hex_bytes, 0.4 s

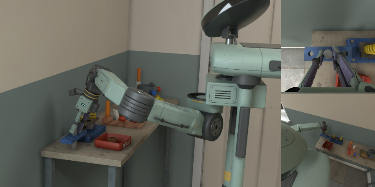R -240 517 1797, -40 91 11, 27 0 96, 24. Base. Camera 600, 1 20 98, 100 -4 0

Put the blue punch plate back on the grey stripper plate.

8208027B7800800800FFF800800800
